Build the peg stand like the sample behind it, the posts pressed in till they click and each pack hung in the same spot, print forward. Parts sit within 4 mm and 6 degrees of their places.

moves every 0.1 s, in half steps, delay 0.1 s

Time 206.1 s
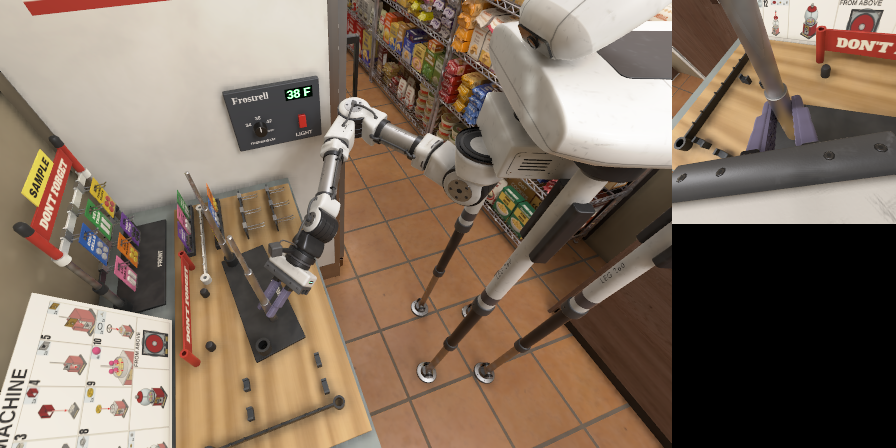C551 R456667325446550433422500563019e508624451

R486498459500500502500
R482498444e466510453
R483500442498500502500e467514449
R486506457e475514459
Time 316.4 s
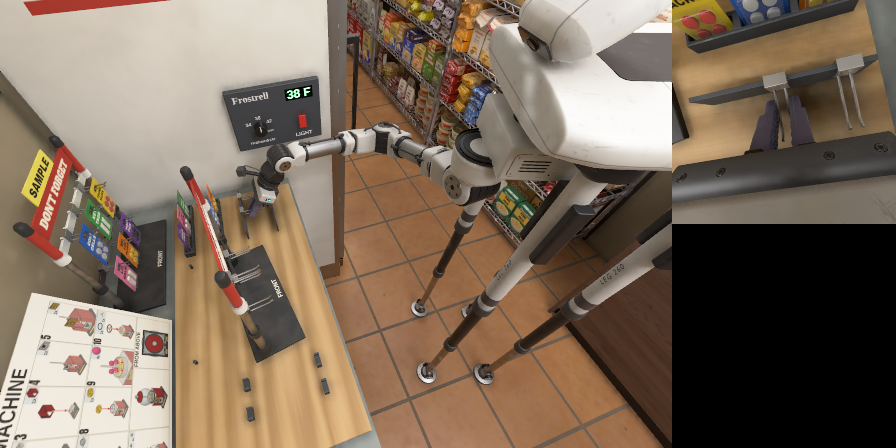C551 R424692421447583482468500595014e536656471

R503442493
R507432485500498500500e489460504
R515432466e485458501
R523434445500496498500e482464497
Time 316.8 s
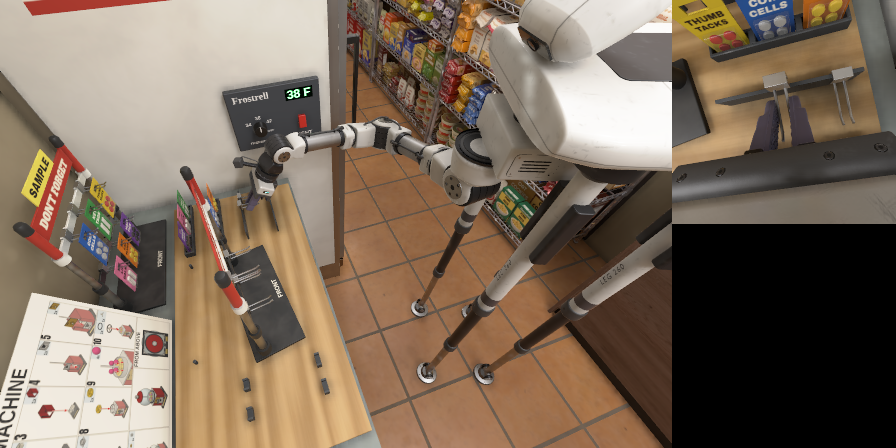C551 R425679419447583482467499594014e534648471

R528438430500494498500e481466494
R531438425500494500500e477460491
R531438423500494500500
R532438421500494498500
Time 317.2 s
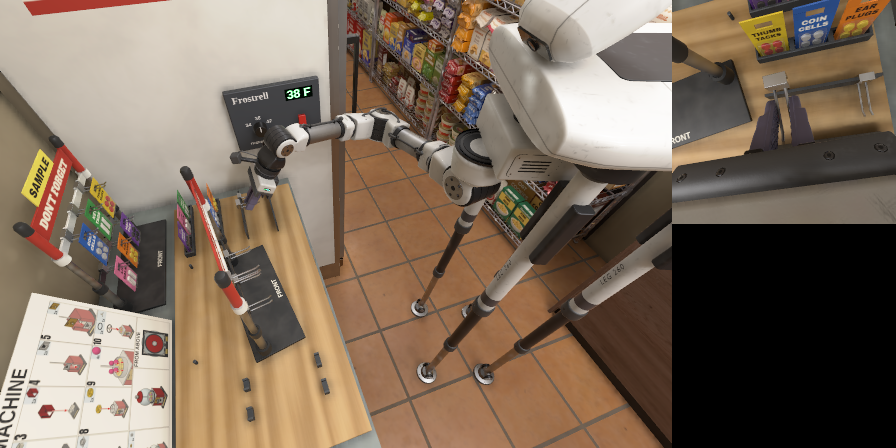C551 R432666404448583481464499593014e529640470

R531438423500494498500
R533438423500494500500
R533438423500494500500
R532438421500494498500e463448468
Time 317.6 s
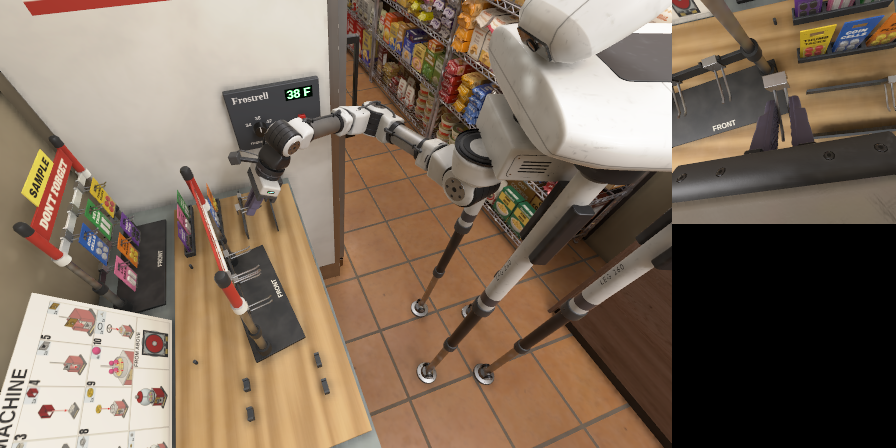C551 R439652387449584479460499592014e521632465

R531438423e466444467
R531438423500496500500e467448463
R531440423500494500500e467452459
R531438425500494500500
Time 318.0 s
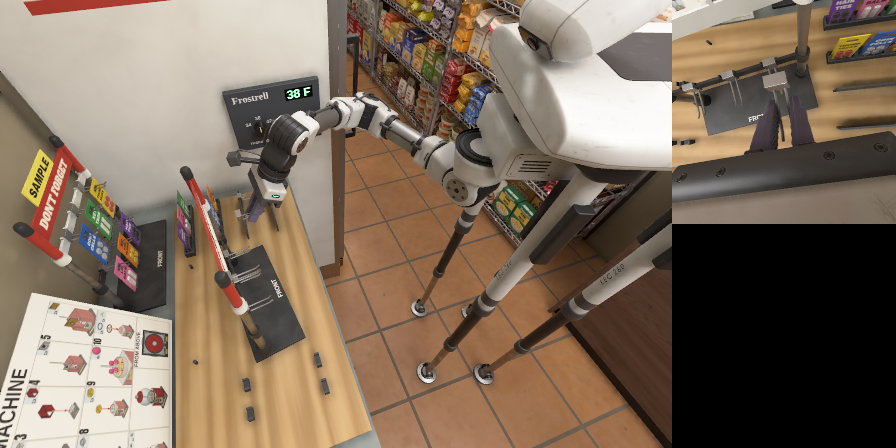C551 R445641372451584478457499590014e516623459

R528442428498494498500
R521450433
R500468439500496500500
R479486449e476480459
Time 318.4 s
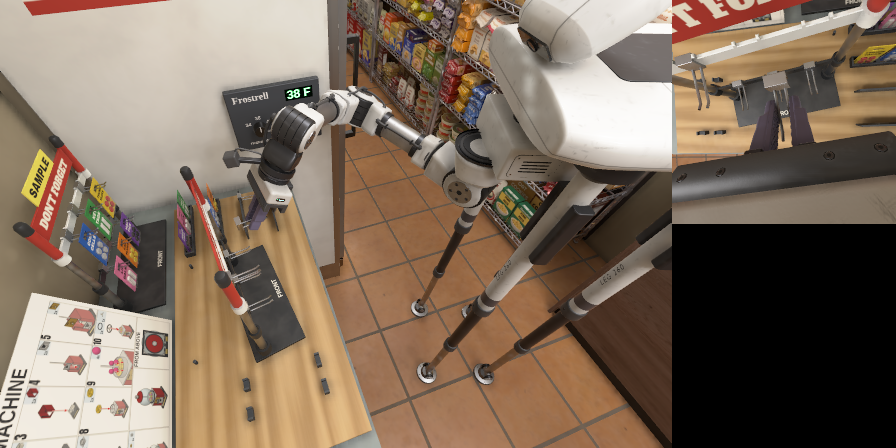C551 R451628357452585476454499589014e509614449

R468502463e480490468
R468508477e484500477
R480508490
R491504496
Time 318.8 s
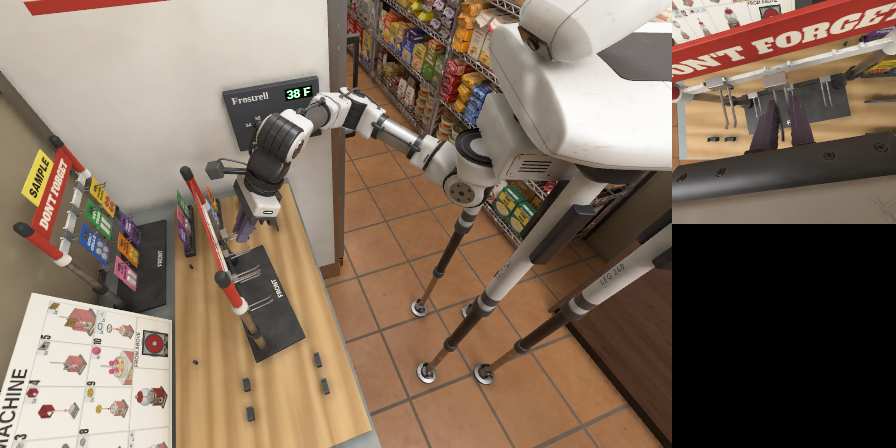C551 R445628348453585476453499588014e504611440

hold
hold
hold
R498502500
R494504497
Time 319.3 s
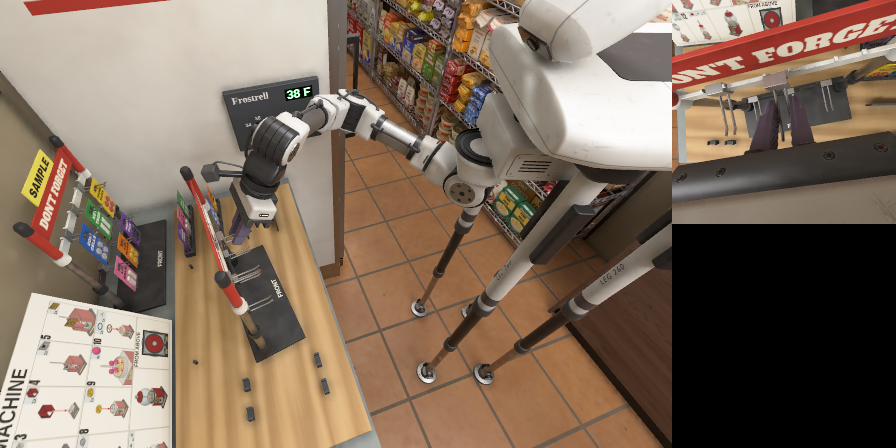C551 R444628348453585475453499588014e503612440

R491506494
R491506494500498500500
R491506496
R493506497
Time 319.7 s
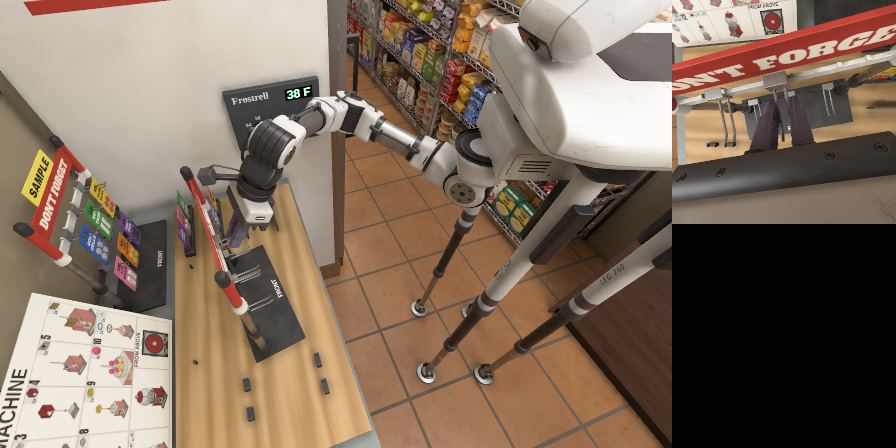C551 R442629347453585475452499588014e503612439

R494508497
R496510497
R498510500
R498510500
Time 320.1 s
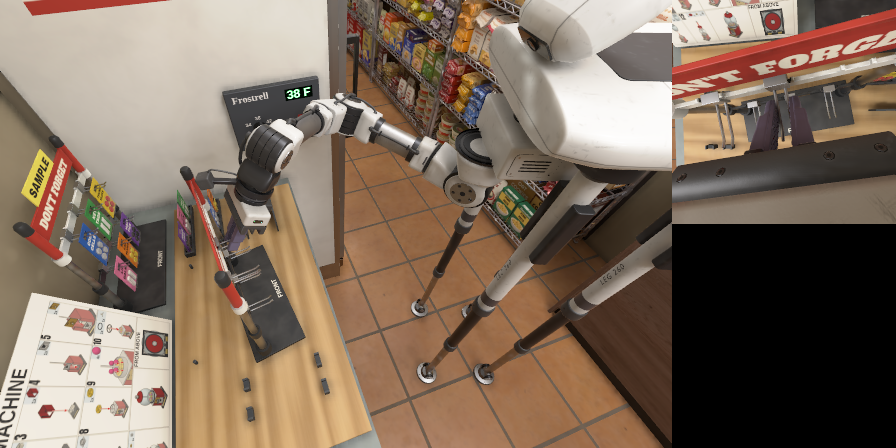C551 R441631346453585475452499588014e502613439

R500512502
R502510500
R502510500
R500510500
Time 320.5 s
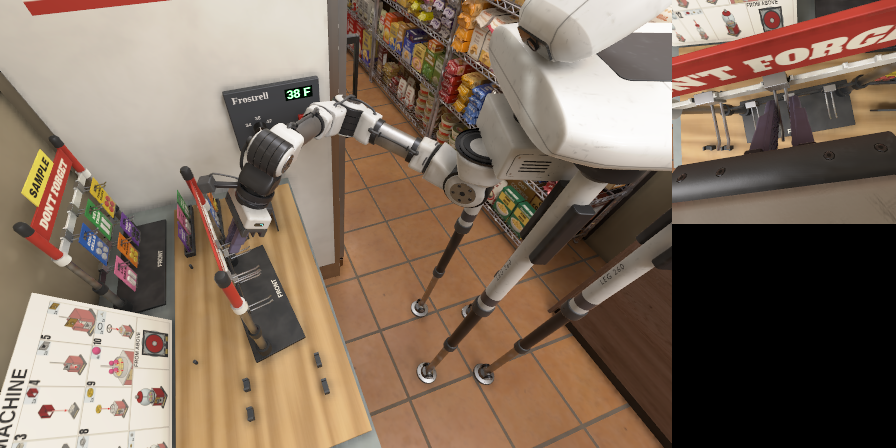C551 R441634346453584475452499588014e502615439

R500508500
hold
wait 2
R500500502500500500513
hold
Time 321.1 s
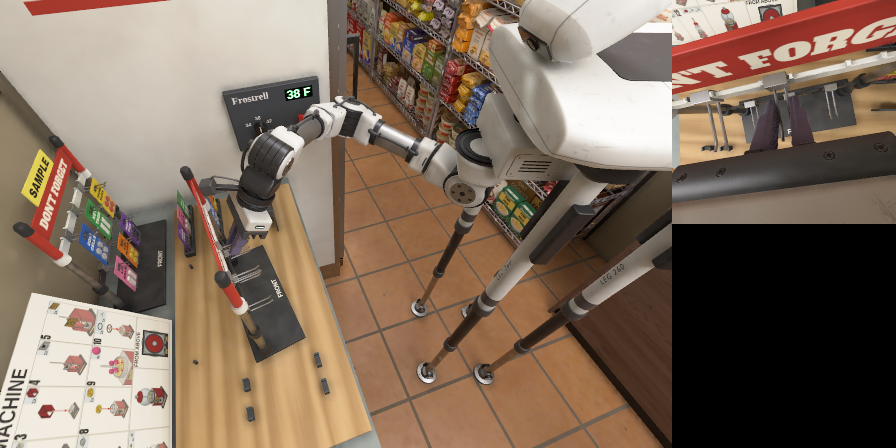C551 R441635346453585475452499588014e502616439

hold
hold
hold
hold
